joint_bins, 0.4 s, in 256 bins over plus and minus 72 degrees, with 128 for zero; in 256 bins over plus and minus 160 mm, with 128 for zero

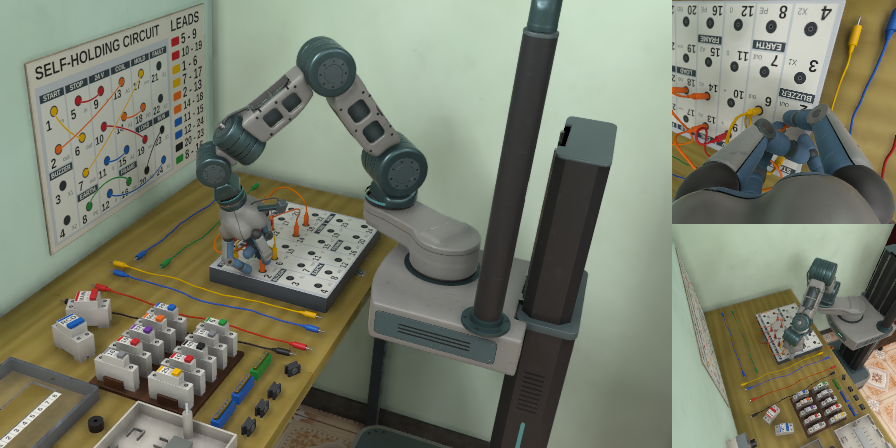R joints 28 -67 30 110 14 64 -26, 441 52 38, -25 -34 -91, 53 73 -42, 0, tips 0 28 121, 11 0 157, 0 42 157, -10 0 156. Torso joints 586. Base. Camera -161 1314 870, 29 -83 -47, -93 -36 6

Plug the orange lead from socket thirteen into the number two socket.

128 128 128 128 128 128 128 0 128 128 128 131 128 128 128 128 128 125 128 129 128 128 128 128
